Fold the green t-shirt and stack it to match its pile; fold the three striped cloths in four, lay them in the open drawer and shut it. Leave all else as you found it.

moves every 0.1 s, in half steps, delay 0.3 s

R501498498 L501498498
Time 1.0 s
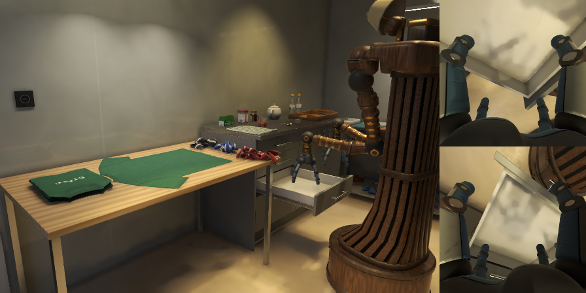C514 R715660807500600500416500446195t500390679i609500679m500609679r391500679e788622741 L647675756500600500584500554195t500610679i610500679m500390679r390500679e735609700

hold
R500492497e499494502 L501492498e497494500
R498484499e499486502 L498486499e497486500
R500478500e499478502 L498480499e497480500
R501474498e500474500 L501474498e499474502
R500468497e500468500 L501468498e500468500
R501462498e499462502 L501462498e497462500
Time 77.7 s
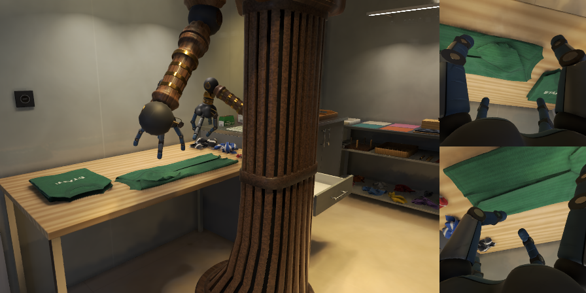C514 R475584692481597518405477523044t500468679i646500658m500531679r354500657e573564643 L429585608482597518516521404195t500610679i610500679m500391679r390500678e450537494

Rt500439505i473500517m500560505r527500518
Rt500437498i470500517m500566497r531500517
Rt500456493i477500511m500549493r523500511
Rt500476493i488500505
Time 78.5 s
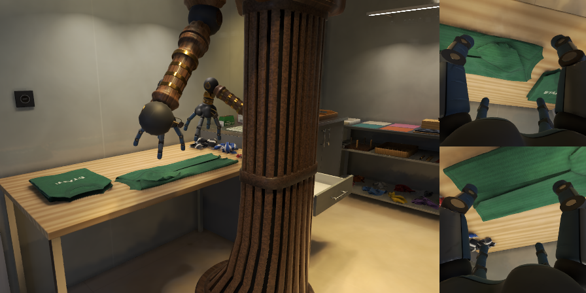C514 R475584692481597518405477523194t500393680i612500678m500607680r389500678e573564643 L429585608482597518516521404195t500610679i610500679m500390679r390500679e450537494

B501508513
B501518529
B501528545
B501536556
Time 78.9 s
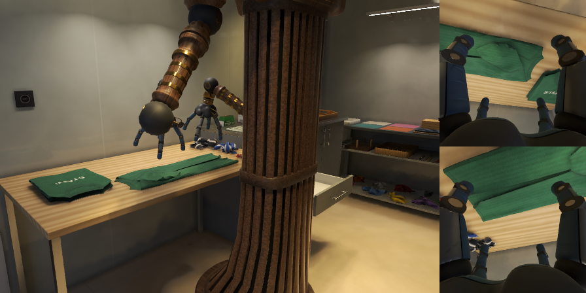C514 R475584692481597518405477523195t500389679i610500679m500610679r390500678e573564642 L429585608482597518517521404195t500610679i610500679m500390679r390500679e450537494

B500541562
B500541564
B500537560
B501531551
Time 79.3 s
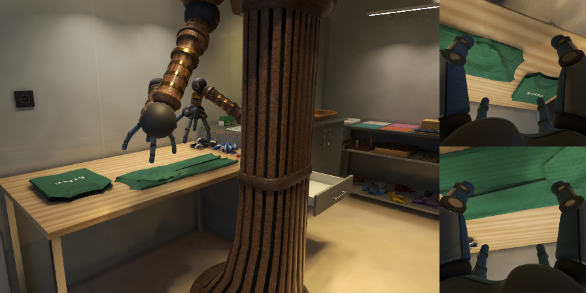C514 R458585679479597516404477513195t500390679i610500679m500610679r390500678e558564638 L421584590479597516527521406195t500610679i610500679m500390679r390500679e455537475

B501523537
B500513521
hold
hold
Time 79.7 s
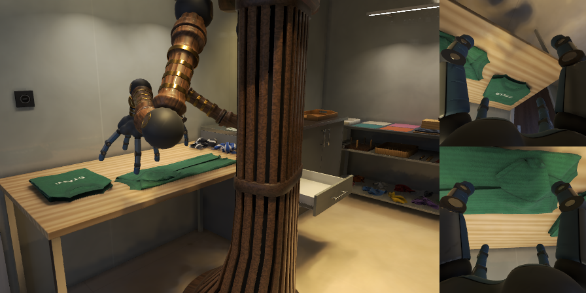C514 R428584643477597512403478493195t500390679i610500679m500610679r390500678e537564627 L409585549477597512545522414195t500610679i610500679m500390679r390500679e465537448

hold
hold
hold
hold
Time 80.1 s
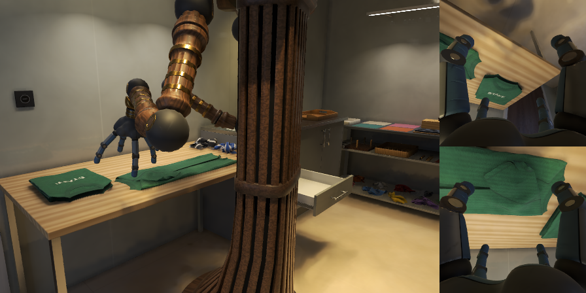C514 R424584638476597511403478489195t500390679i610500679m500610679r390500678e533564625 L409585543477597511548521415195t500610679i610500679m500390679r390500679e468538443

hold
hold
hold
R503498502
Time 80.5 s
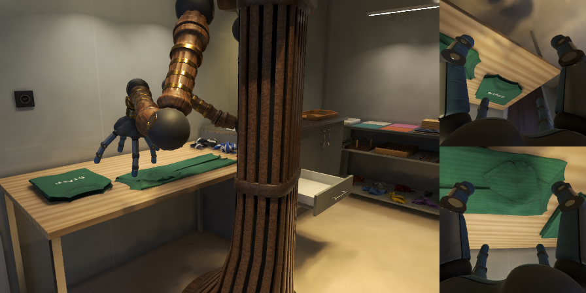C514 R424584637476597511403477489195t500390679i610500679m500610679r390500678e533564625 L409585543477597511549521415195t500610679i610500679m500390679r390500679e468537443

R503490500e497492500 L503490500e500492500
R503474500e497476500 L503474500e500476500
R502460501e497462500 L503460500e499464502
R502452501e494458501 L502450501e498460503
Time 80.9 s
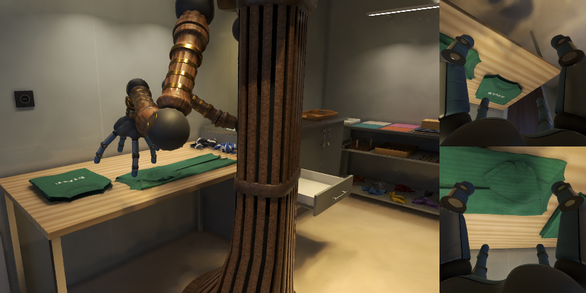C514 R424584637476597511403477489195t500390679i610500679m500610679r390500678e533564625 L409585543477597511549521415195t500610679i610500679m500390679r390500679e468537443

R503450500e496458499 L502450501e498462503
R504456501e496460499 L503456502e499462502
R503464502e500462500 L503462502e500462500
R502476501e506462499 L503474500e501460498
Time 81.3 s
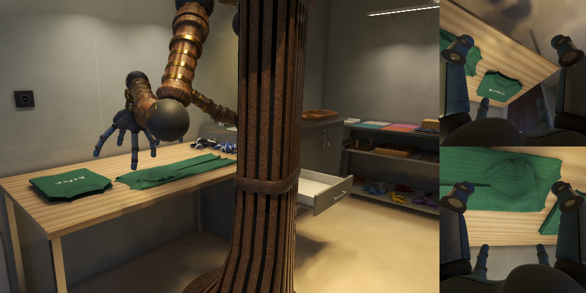C514 R424576637476597511403477489195t500390679i610500679m500610679r390500678e532557625 L409576543477597511549521415195t500610679i610500679m500390679r390500679e468530443

L503490500
hold
hold
hold
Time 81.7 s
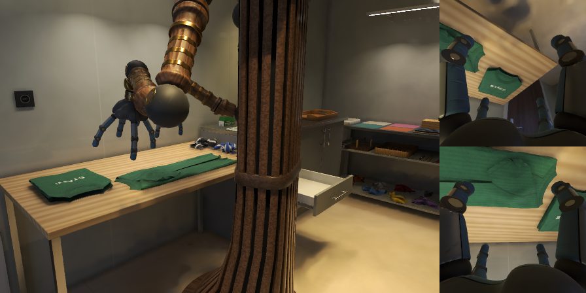C514 R423568637476597511403477489195t500390679i610500679m500610679r390500678e532549625 L409568543477597511549521415195t500610679i610500679m500390679r390500679e468521443

hold
R493508500501490498500t500505500i495500500m500495499r506500500 L504508515501492498500t500496500i495500500m500504500r505500500
R480520498501478496500t500508500i492500500m500492499 L505518528501484496500t500492500i492500500m500508500r508500500
R474524499501474496500t500510500i490500500m500490500r506500500 L506522533499482494500t500493501i495500502m500504502r505500502
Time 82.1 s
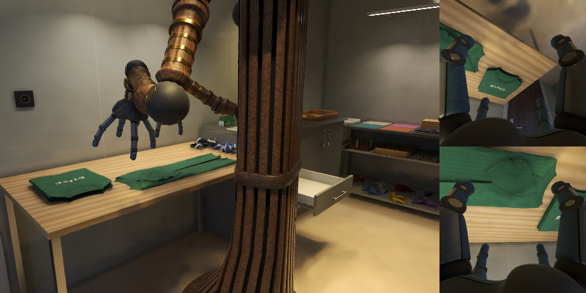C514 R423568637476597511403477489195t500390679i610500679m500610679r390500678e533548625 L409568543477597511549521415195t500610679i610500679m500390679r390500679e468521443

R474524499502474497500t500505500i495500500m500495500r507500500 L506522533500482497500t500488503i482500504m500518504r518500504
R473522496502474497500t500507500i496500500m500495500 L505522531500482497500t500500499i496500500m500503500r504500500
R476522495501476496500t500507500i494500500m500493500r507500500 L505522531501484496500t500496499i493500498m500507498r507500498
R476522495501476496500t500507500i489500500m500489500r510500500 L507522532501484496500t500495498i497500497m500502497r504500497
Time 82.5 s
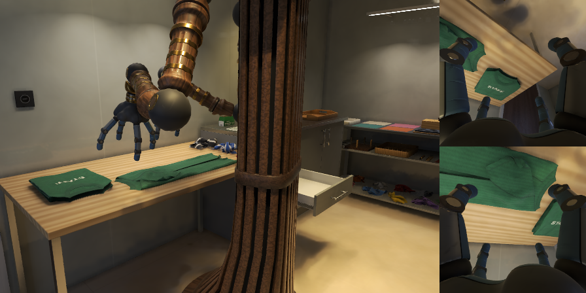C514 R419572637478597509405480476184t500398679i602500679m500602679r396500679e529548625 L409572547478597509557520420186t500603679i604500679m500396680r396500679e468527450

R475522497502476497500t500506500i489500500m500489500r512500500 L505522531501482496500t500491499i492500498m500507498r508500498e499524543
R475522497502476497500t500506500i489500500m500489500r512500500 L505522531501482496500t500491499i489500499m500510499r511500499e498522540
R475522497501474496500t500506500i489500500m500494500r506500500 L505522531501482496500t500491500i489500500m500511500r506500500
R475522497501474496500t500506500i490500500m500495500r505500500 L505522531501482496500t500493500i494500500m500512500r506500500
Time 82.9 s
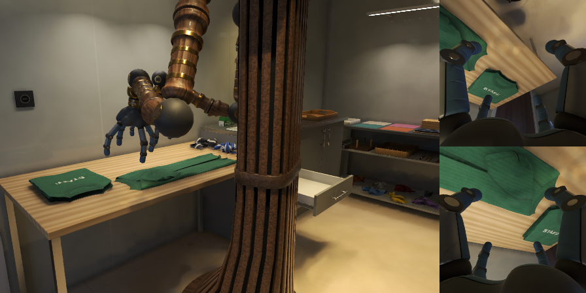C514 R413577635480598506411484458167t500407679i595500679m500594679r405500679e524548625 L410578554481598506568518429171t500597679i594500679m500405680r406500679e469533460

R475522497501476496500t500507500i494500500m500493500r508500500 L505522531500482497500t500493500i493500500m500511500r508500500
R476522495502476497500t500508500i495500500m500488500r512500500 L507522532500484497500t500494500i494500500m500511500r512500500
R475522494502476497500t500508500i493500500m500488500r512500500 L506522533501484496500t500493500i492500500m500506500r513500500
R473520496501476496500t500508500i488500500m500488500r512500500 L505522531501482496500t500492500i489500500m500505500r512500500
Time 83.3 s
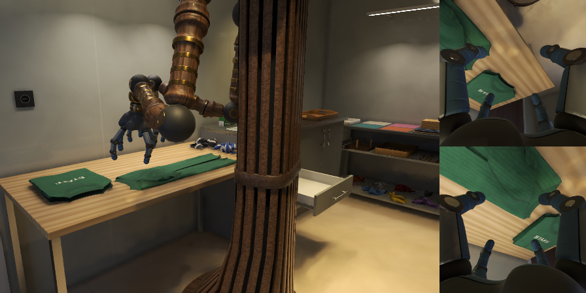C514 R407583635483598503421488440150t500414679i581500679m500584679r416500679e517548625 L410583561484599504578516439148t500585679i582500679m500417679r416500679e470538469

R475522497501474496500t500507500i488500500m500494500r506500500 L504522530501482496500t500492500i487500500m500507500r506500500
R475522497501474498500t500507500i488500500m500495500r505500500 L505522531501482496500t500492500i488500500m500512500r505500500
R476522495501476498500t500508500i494500500m500493500r507500500 L505522531501482496500t500491500i489500500m500512500r507500500
R475522494501476496500t500511500i495500500m500488500r512500500 L505522531501484496500t500488500i490500500m500512500r512500500
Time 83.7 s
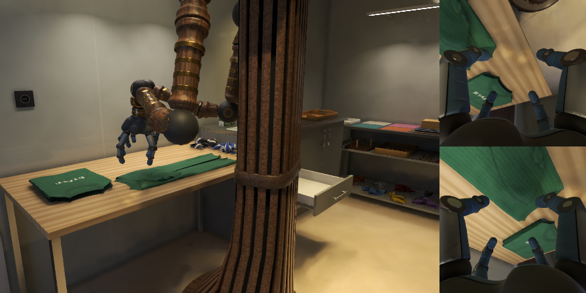C514 R401588633486599501433492426127t500424679i573500679m500571679r429500679e511546626 L411589568486599502586513451130t500577679i574500679m500427679r429500678e471542478

R475522494501476496500t500512500i493500500m500488500r512500500 L505522531501484496500t500488500i494500500m500506500r512500500
R473520496502476497500t500512500i488500500m500488500r512500500 L505522531501482496500t500488500i491500500m500505500r512500500
R475522497502476497500t500512500i488500500m500494500r511500500 L505522531500482497500t500488500m500507500r511500500
R475522497502476497500t500513500i487500500m500491500r511500500 L505522531500482497500t500488500i489500500m500512500r510500500
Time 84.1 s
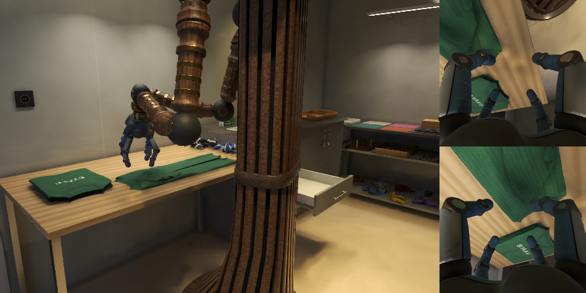C514 R395594632490599499449494414109t500434679i563500679m500563679r437500679e504545626 L412594575490600501592509463106t500565679i560500679m500440679r437500679e473545488

R475522497502474497500t500512500i494500500m500493500r506500500 L505522531502482497500t500494499i491500498m500510498r508500498
R473522496501474496500t500511500i494500500m500489500r505500500 L505522531502484497500t500485495i476500492m500525492r523500492
R475522494501476496500i492500500m500488500r507500500 L505522531501484496500t500497500i498500500m500502500r503500500
R475522494502476497500t500506500i488500500m500488500r512500500 L504522530501482496500t500494501i498500502m500503502r503500502
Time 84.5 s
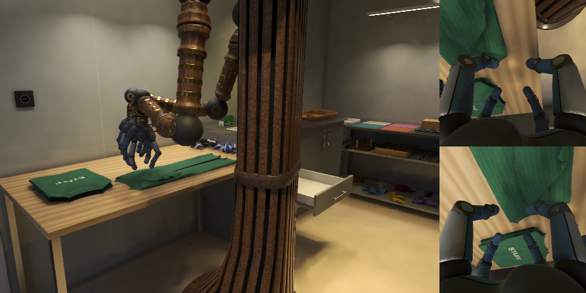C514 R388600631493600499466497406082t500450679i550500679m500552679r451500679e497543627 L412599582493600499597506477082t500550679i551500679m500448679r451500679e474547496

R473520496502476497500t500508500i487500500m500494500r512500500 L504522530501482496500t500494503i499500505m500502504r502500505
R473520496502476497500t500506500i488500500m500494500r512500500 L505522528501482496500t500491501i492500502m500509501r508500502
R478520497501476498500t500506500i494500500m500494500r505500500 L505520528501484496500t500489500i489500500m500511500r510500500
R488510496500486500500t500505500i495500500r505500500 L504512518501492498500t500493497i490500496m500510496r510500496
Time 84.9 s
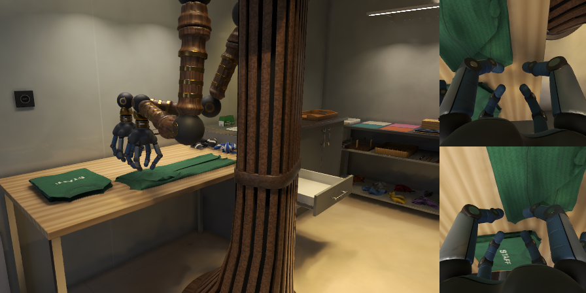C514 R382605630498600499485499401058t500461679i541500679m500539679r459500679e488540627 L413605589497600500599503490063t500542678i541500677m500459677r461500677e474548504

R498502499500496500500t500502499i497500499m500498499r502500499 Lt500484493i477500489m500523489r523500489
Rt500506497i491500496m500492496r509500496 Lt500499501i498500501m500502501r501500501
Rt500501500i499500500m500498500r501500500 Lt500495498i492500497m500508497r508500497
Lt500507504i510500506m500490506r490500506
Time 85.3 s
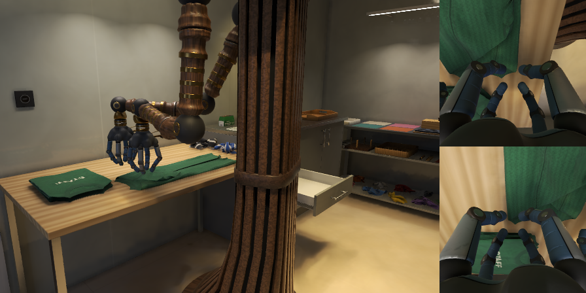C514 R377609630500600500501500400045t500468679i531500679m500533679r469500679e482537628 L413609594500600500600500501043t500531679i533500679m500468679r469500679e475548510

Lt500504502i506500503r493500503
R500508497 L498510499
R497528493i501500500 L497528498
R494542491 L493540495
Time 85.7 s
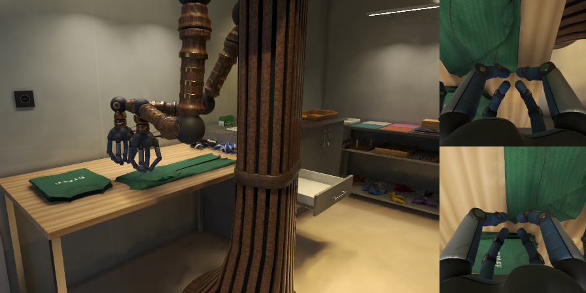C514 R377609629500600500501500400037t500471678i527500678m500528678r473500678e482537628 L414609594500600500600500501026t500524676i522500675m500479675r479500675e475548510

R494544491 L493544495
R497542490 L495544494
R497544490 L495544494
R497536493 L495538497
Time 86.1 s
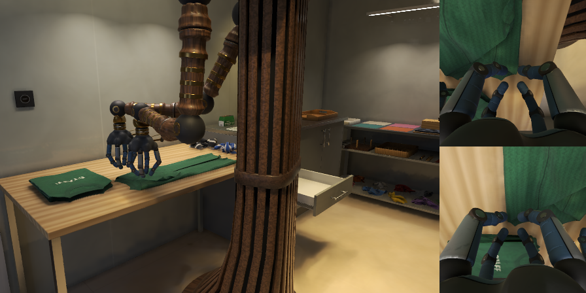C514 R376615628500600500501500400039t500471679i528500679m500529679r472500679e480536628 L412615594500600500600500501038t500529679i529500679m500471679r472500678e475548510

R500522497 L500524500
R503514500 L503514500
R503512500 L503512500
R503514500 L503512500
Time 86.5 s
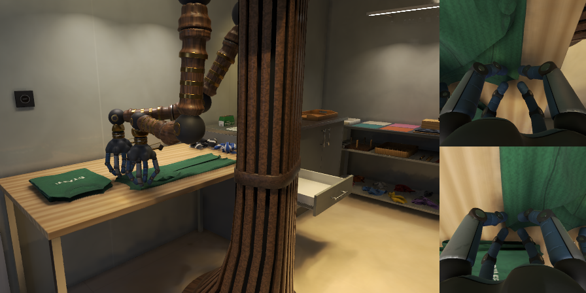C514 R375624627500600500501500400039t500471679i528500679m500529679r472500679e477535627 L411624592500600500600500501038t500529679i529500679m500471679r472500679e475548511

R502514501 L502512501
R502510501 L502510501
Rt500501500
Ri501500501 L501504498
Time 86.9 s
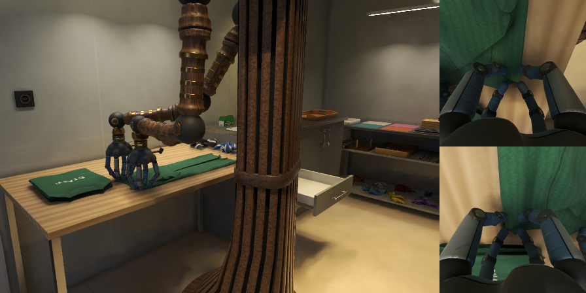C514 R375628626500600500501500400039t500471679i528500679m500529679r472500679e477534627 L411628592500600500600500501038t500529679i529500679m500471679r472500679e475548511

Ri502500501
Li502500502
Rt500503500i500500501m500497500r502500500 Lt500498500i501500501m501502500r501500500
Rt500505500i497500501m500495500r505500500 Lt500496500i498500501m500504500r504500500
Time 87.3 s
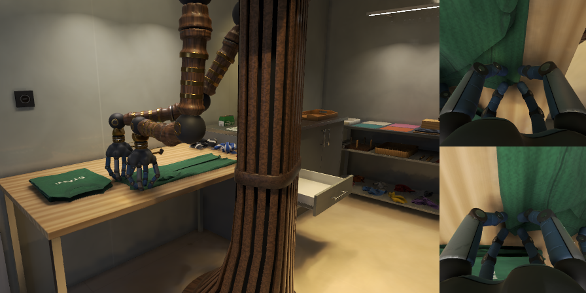C514 R375629626500600500501500400038t500471679i528500678m500529679r472500679e476534627 L411629593500600500600500501037t500529679i527500678m500471679r471500679e475548511

Rt500505500m500495500 Lt500496500i497500501
Ri496500501m500496500r504500500 Lt500496500m500504500r504500500
Rt500506498i494500498m500493497r507500497 Lt500497499i496500499m500505498r505500498
Rt500516492i479500489m500478488r521500488 Lt500485492i480500489m500521488r521500488
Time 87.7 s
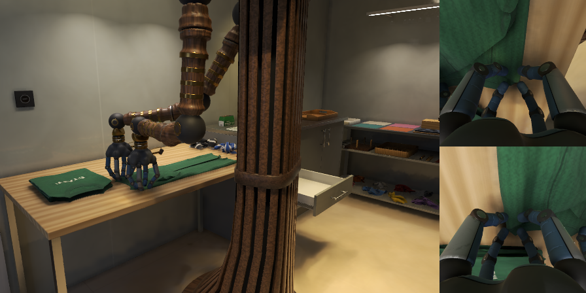C514 R375629626500600500501500400034t500474679i527500678m500527679r473500679e476534627 L411629593500600501600500501034t500527679i527500678m500473679r472500679e475548511

Rt500523486i469500480m500468479r532500479 Lt500476486i467500479m500534478r534500478
Rt500526482i464500473m500464473r536500473 Lt500473482i463500472m500537472r537500472
Ri468500476m499468476r530502477 Li470499477m502529478r527501480
Rt500521485
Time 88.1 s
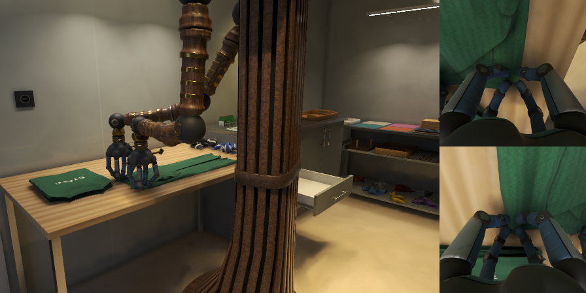C514 R375629626500600500501500400017t500481677i520500676m500518676r482500676e476534627 L411629593500600501600500501020t500521677i520500676m500481676r481500676e475548511

Rm500469476 Lt500480486
Lr527500479
Ri469500476
hold
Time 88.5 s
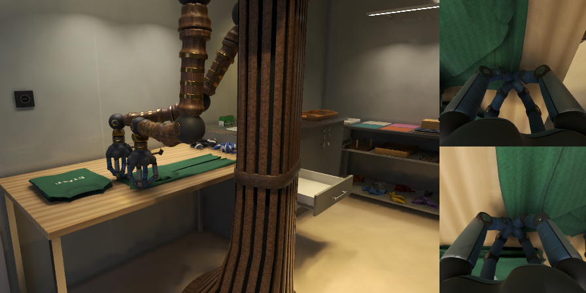C514 R375630626500600500501500400006t500487674i514500673m500512673r491497671e476534627 L410630592500600500600500501006t500514674i513501672m498488672r490500671e475548511

hold
hold
hold
hold
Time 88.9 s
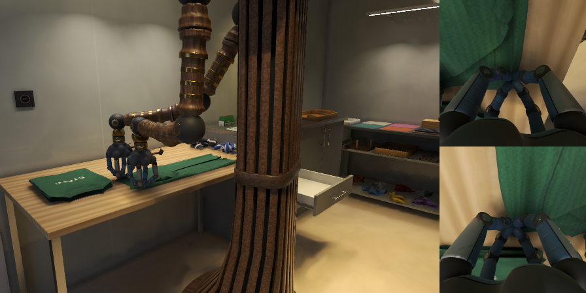C514 R375630626500600500501500400006t500487674i514500673m500512673r491497671e476534627 L410630592500600500600500501006t500514674i513501673m498488672r490499671e475548511

hold
L503500500
hold
Lt500479486
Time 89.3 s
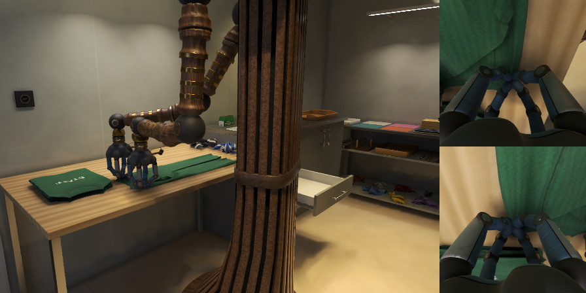C514 R375630626500600500501500400006t500487674i514500673m500512673r491497671e476534627 L411630592500600500600500501006t500514674i513501673m498488672r490499671e475548511

hold
hold
R503490500 L503492500i470500477m502529478
R504480501 L504482501t500479485e494500498
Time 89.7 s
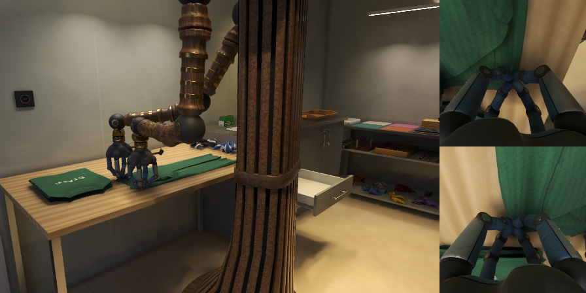C514 R375630626500600500501500400006t500487674i514500673m500512673r491497671e476534627 L411630592500600500600500501006t500514674i513501673m498488672r490499671e475548511

R503478502 L504478501m502530477
R503478502 L503478502i469500476
R503476502 L503478500500498500500
R503478502 L503478502
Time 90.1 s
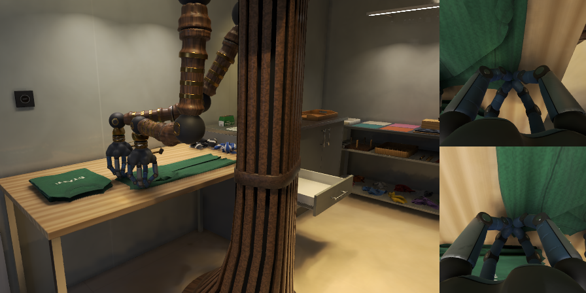C514 R375628627500600500501500400006t500487674i514500673m500512673r491497671e477535627 L411628592500600500600500501006t500514674i513500673m498488672r490499671e474548510

R502478501 L503478502
R504478501 L504478501
R503476502 L503478500
R504480501 L503480500
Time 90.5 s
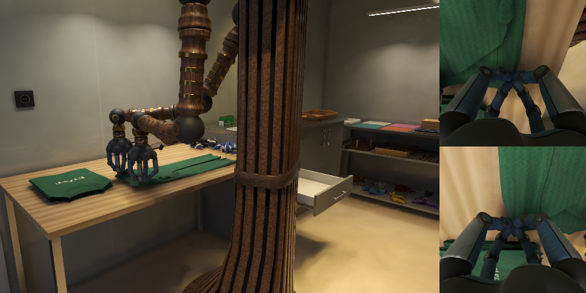C514 R375623627500600500501500400006t500487674i514500673m500512673r491497671e479536627 L411623593500600500600500502006t500514674i513501673m498488672r490499671e474548510

R503488500 L502488501
R503496500
hold
hold
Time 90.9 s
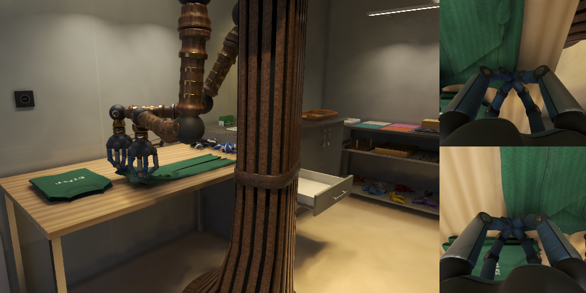C514 R376618627500600500501500400006t500487674i514500673m500512673r491497671e480536628 L412619593500600500600500502006t500514674i513501673m498488672r490499671e474548509

L503498500
hold
L503500500
Re492488494 Le499492504
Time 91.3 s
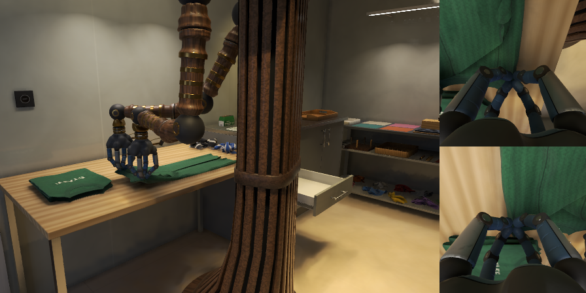C514 R376618627500600500501500400006t500487674i514500673m500512673r491497671e480536628 L411618593500600500600500502006t500514674i513501673m498488672r490499671e474548510

R502500501e490478493 Le499484504
Re490470497 Le498476506
Re490466500 Le498472506
Re489460502 L503500500e500466507
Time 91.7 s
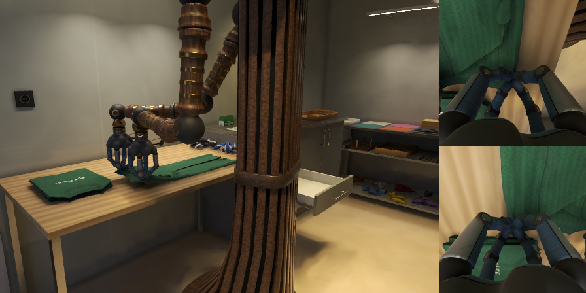C514 R376618627500600500501500400006t500487674i514500673m500512673r491497671e480535627 L412618593500600500600500502006t500514674i513501673m498488672r490499671e474547510

Re487456501 Le501464508
Re486454500 Le500462507
Re484456501 Le499464509
Re484458501 Le500466510
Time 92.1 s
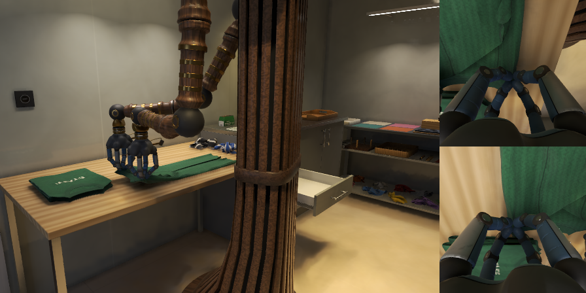C514 R376618627500600500501500400006t500487674i514500673m500512673r491497671e478528627 L411618593500600500600500502006t500514674i513501673m498488672r490499671e474541510

R503498500e487464501 Le500472510
R501496498e487470501 L503496500e499478509
Re490478500 Le500484507
hold
